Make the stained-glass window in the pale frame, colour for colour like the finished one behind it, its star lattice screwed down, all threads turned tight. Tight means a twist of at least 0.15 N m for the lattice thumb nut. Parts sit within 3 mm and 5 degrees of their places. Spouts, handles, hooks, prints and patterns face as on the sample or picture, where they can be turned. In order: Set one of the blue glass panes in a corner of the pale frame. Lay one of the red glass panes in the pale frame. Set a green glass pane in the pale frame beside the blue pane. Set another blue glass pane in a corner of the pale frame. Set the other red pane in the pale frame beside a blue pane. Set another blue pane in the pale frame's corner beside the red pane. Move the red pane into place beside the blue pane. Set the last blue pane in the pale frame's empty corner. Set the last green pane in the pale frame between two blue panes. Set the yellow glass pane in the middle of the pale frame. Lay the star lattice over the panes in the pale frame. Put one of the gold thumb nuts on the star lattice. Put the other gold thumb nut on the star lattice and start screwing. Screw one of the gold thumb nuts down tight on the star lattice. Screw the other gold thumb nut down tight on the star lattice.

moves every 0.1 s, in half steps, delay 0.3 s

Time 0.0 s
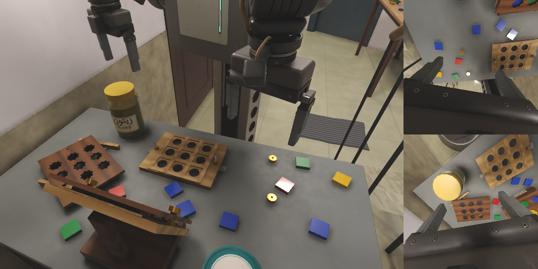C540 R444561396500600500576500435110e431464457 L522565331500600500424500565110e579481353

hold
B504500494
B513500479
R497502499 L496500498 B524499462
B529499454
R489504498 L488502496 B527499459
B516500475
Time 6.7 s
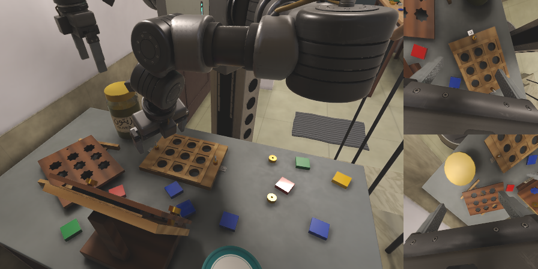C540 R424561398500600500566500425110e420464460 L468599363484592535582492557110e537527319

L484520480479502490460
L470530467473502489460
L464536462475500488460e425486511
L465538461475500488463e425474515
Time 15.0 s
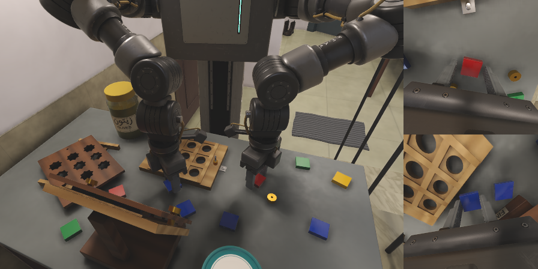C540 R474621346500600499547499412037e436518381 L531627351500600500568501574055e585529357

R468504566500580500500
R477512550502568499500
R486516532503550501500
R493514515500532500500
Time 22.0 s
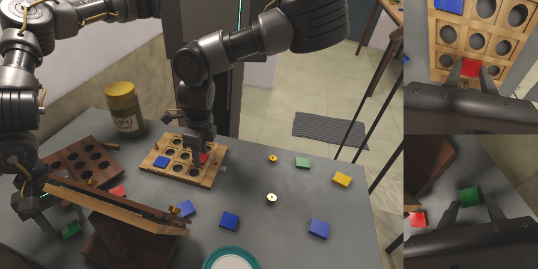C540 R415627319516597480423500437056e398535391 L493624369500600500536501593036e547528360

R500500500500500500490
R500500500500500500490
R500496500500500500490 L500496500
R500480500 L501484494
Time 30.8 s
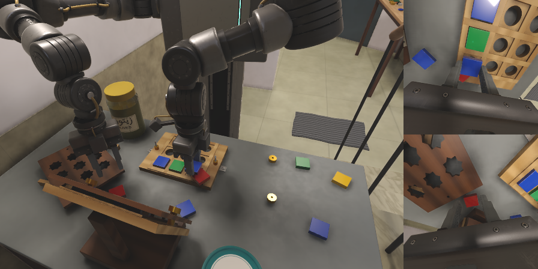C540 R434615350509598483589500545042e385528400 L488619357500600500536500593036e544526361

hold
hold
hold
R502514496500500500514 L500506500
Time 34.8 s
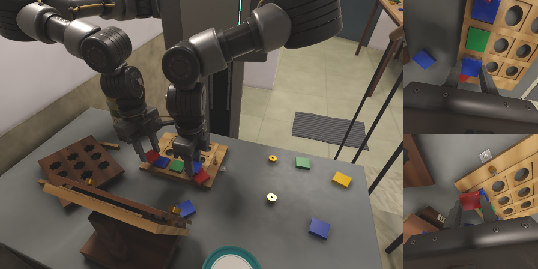C540 R460616367515598488560501580037e395528393 L488620357500600499536501593036e544526361

R515516514500478500500
hold
hold
hold
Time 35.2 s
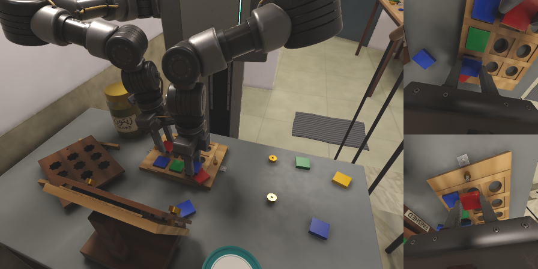C540 R469618377517598492541500591037e400529390 L488620357500600499536501593036e544526361

hold
hold
R500500500
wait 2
R500500500
hold
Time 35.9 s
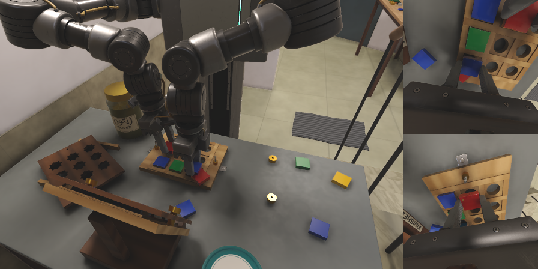C540 R469619378518598493536500593037e401530390 L488620357500600499536501593036e544526361

hold
R499508498 L502518499
R499514498 L502524499
R500518500 L502530499
R499518498502500499500 L502534499504500502500
R499518496 L502538499
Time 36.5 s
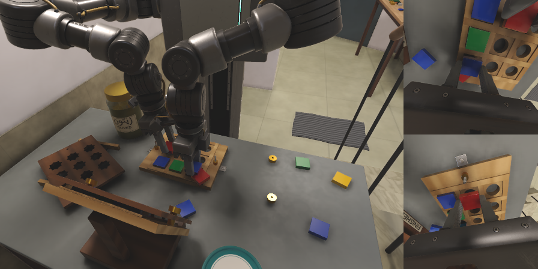C540 R469620378517598493536500593037e401531390 L488620357500600499536501593036e544526361

R499514496e502500499 L502542499
R499510496e502500499
Re502504499 L502542499504500502500
hold
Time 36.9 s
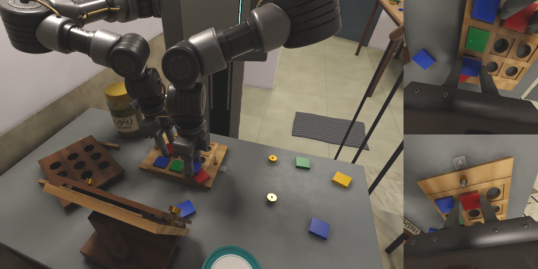C540 R469622378518598493536500593037e400534390 L488620357500600499536501593036e544527361

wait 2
R498500494 L503532498
R498492494 L504524499
R499490496 L504522499
hold
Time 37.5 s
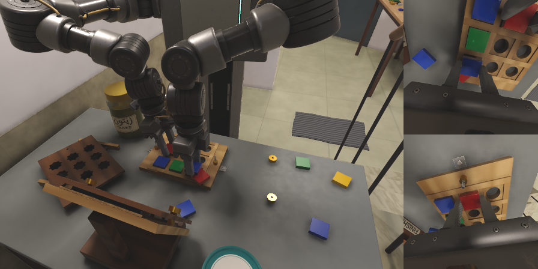C540 R470622378518598493536500593037e400533390 L488620357501600498535501593036e543527361

hold
hold
hold
hold
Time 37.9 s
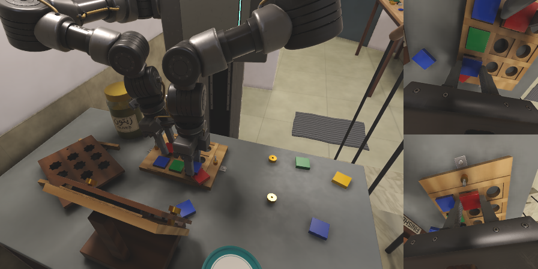C540 R469621378518598493536500593037e400532390 L488620357500600499536501593036e544527361

hold
R499502496
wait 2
R501502497
hold
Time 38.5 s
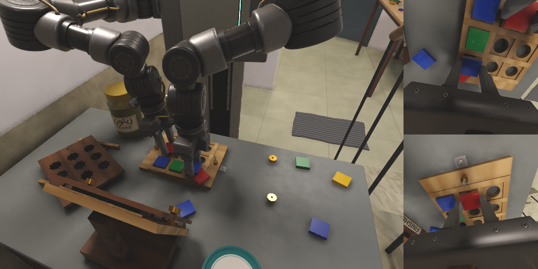C540 R469621378518598493536500593037e400532390 L488620357500600499536501593036e544527361

hold
R501508497 L502528499
R501512497 L503534498
R498514497 L504540499
R497514495 L504546499
L504550499
L504554499
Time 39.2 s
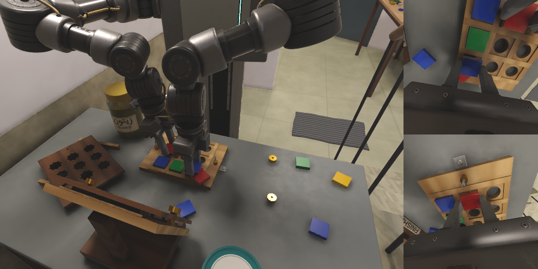C540 R470622378518598493536500593037e401533390 L488620357500600499536501593036e544527361

R501504494
R500504493 L500504493502500499500
hold
L498506494501500502500
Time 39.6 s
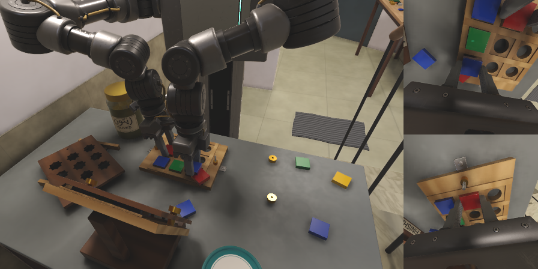C540 R469623378518598493536500593037e400534390 L488620357500600498535502593037e544527361

R498504497
R498504497498500501500
R498504497498500501510
R498504497500500500505
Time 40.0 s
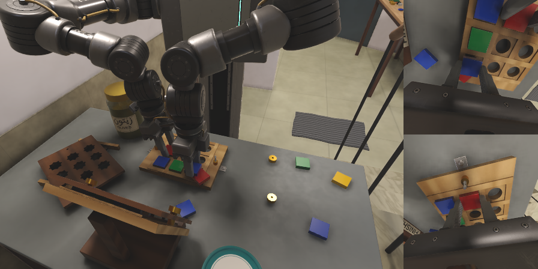C540 R469623378518598494536499593037e400534390 L488620356501600498536501593036e544527361

hold
hold
hold
hold
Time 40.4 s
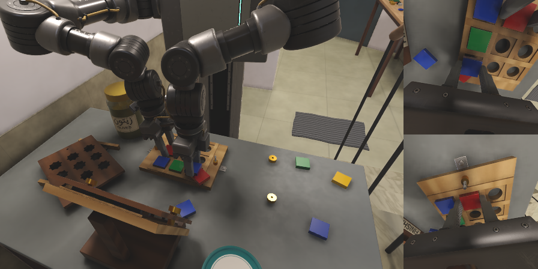C540 R469623378518598493536500593042e400534390 L488620356500600498536501593036e544527361

R499486498 L502492503
R498466497 L505480514
R486444490501500504500 L515476539e516474499
R470436484501500509500 L525482568e513466501
R448448475504500512500 L533492582502500499500e514474500
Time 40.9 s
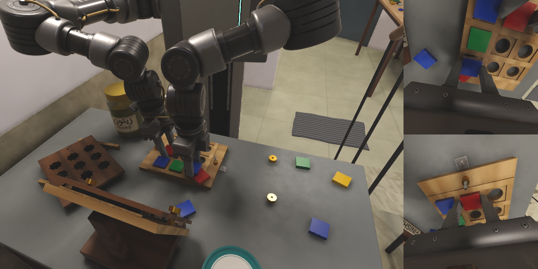C540 R469623378518598493536499593042e400533390 L488620356501600499536501593036e544527361

R432472465506500515500 L534500584e515488497
R429492464507500517500 L527508571504500499500e514502495
R439500469507500517500e510472500 L522514556
R455500478506500515500e519468496 L513518537503500501500
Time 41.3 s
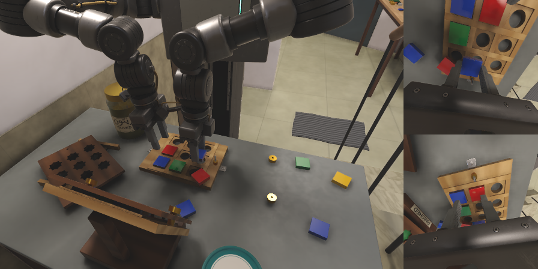C540 R463611374514599494536500593042e398523392 L493616367500600498536502593036e547521361

R470498484504500512500e515472497 L508520521
R484500491e510488498 L503514508
R493502497499500503500
hold
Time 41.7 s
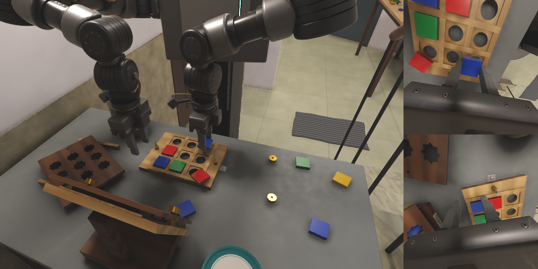C540 R451610368502600499536500593042e399518393 L497618379500600500536500593036e548522360

hold
hold
hold
hold
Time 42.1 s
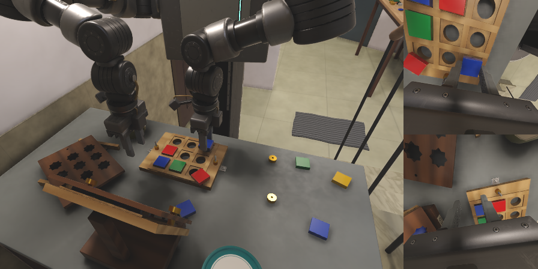C540 R449610367500600500536500593042e400516393 L497620380500600500536500593036e548524360

R499500503
hold
hold
hold
R512502489500486500500 L503508501
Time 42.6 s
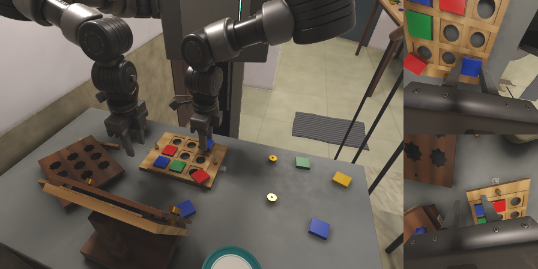C540 R449610367499600500536501593042e400516393 L498620380500600500536500593036e548524360

R526506475500474500500 L504516502
R545512456500466500500 L503518501
R558514443500466500500 L500514500
R568516433500466500500 L500508500
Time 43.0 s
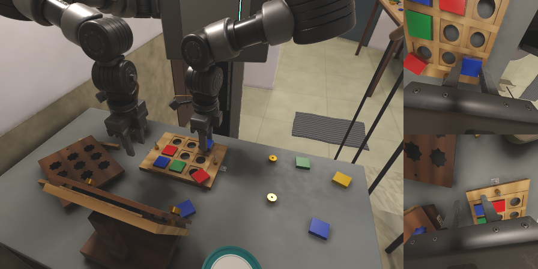C540 R449610367500600499533501594042e400516392 L498621380500600500536500593036e548524360

R573518430500466500500
R572518428500466500500
R572518428500466500500e604512474
R570516429497466499500
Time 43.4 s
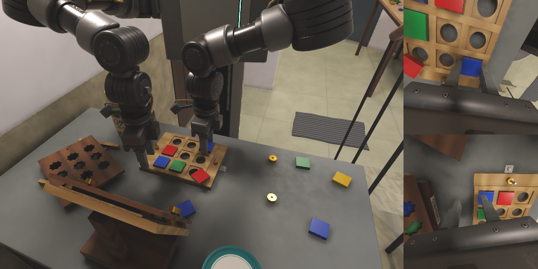C540 R460613356500600500510500600042e413518386 L498623380500600500536500593036e548527360

R568514433497464499500
R556514444499466498500
R546512454500466500500
R533508467498466501500
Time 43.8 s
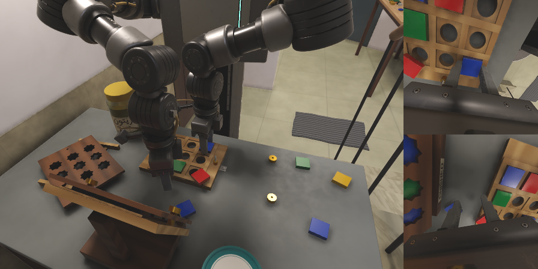C540 R475617341500600500486500599042e434521380 L498624380500600500536500593036e548527360

R524504478497468499500
R511502488497480499500
R502500496500492500500
hold
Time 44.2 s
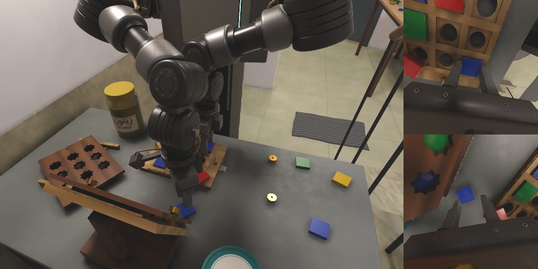C540 R484619332500600500462500592042e451525379 L498624381500600500536500593036e548527360

R500500500
hold
hold
R500500500500500500514 L500502500499500498512
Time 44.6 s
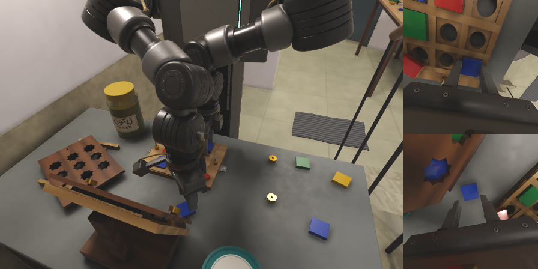C540 R486619330500600500453500589042e454526379 L498624381500600500536500593036e548527360

hold
hold
hold
hold
hold
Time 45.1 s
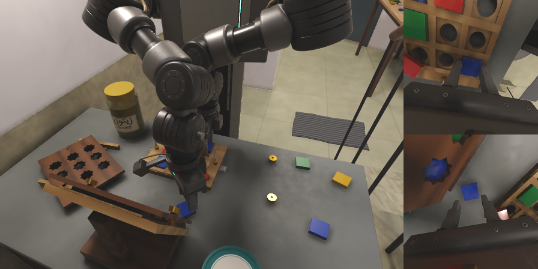C540 R486619330500600500453500589050e454526379 L498623381500600500536500593037e548527360

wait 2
R500520500 L500482500
R498538501 L503462498
R499542503e499536496 L516442481
R500532500e498532494 L534436464
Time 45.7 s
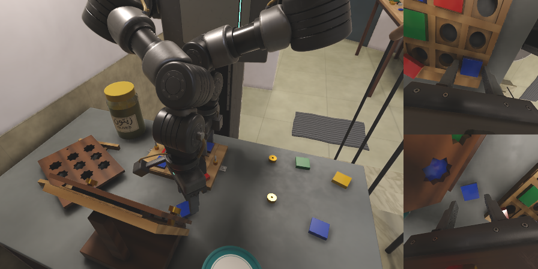C540 R486620330500600500454500589056e454526379 L498624381501600500536500593048e548527360

R500520500 L554448445
L570470432
L575490426
L572496428
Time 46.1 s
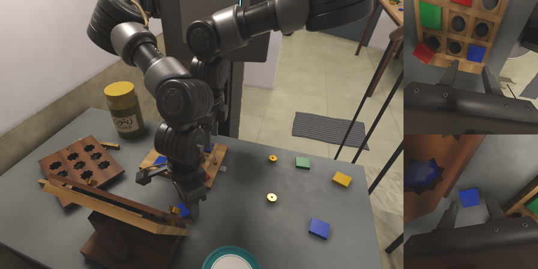C540 R486627330500600500454500589056e454532379 L502612376500600500536500593048e553519360

L561500438500500500500e569496498
L551500450e550492502
L535500463
L526500475
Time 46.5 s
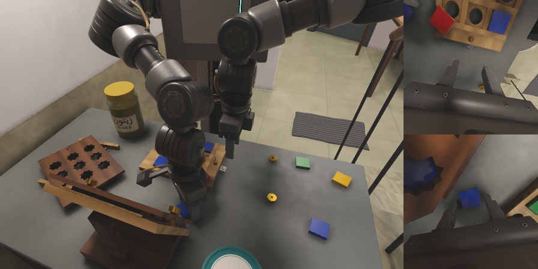C540 R486628330500600500454500589056e454533379 L517610361500600500536500593048e570516358

L512500486
hold
hold
hold
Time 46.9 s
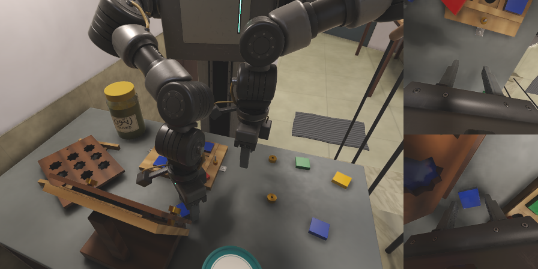C540 R486628330500600500454500589056e454533379 L524610354500600500536500593048e579515359

hold
R500500500500500500460
R500500500500500500460
R500498500500500500460
R500498500500500500460
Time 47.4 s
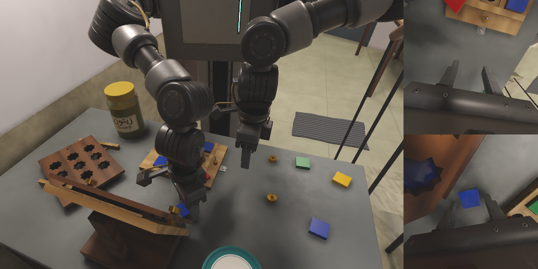C540 R486628330500600500454500589056e454533379 L524610354500600500536500593048e579515359

R500500500500500500490
R501500502500500500490
R501496502500498500490
R499480503500496500500
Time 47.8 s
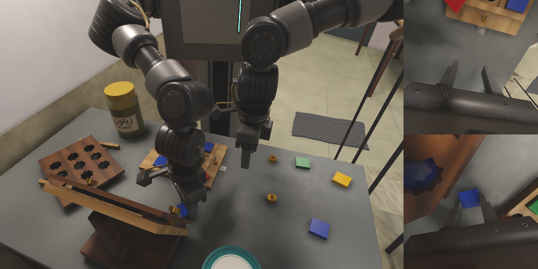C540 R486627330500600500454500589037e454533379 L524610354500600500536500593048e579515359

R497464509500492500500
R492452537500484500500
R486452568500476500500
R483464592500472500500
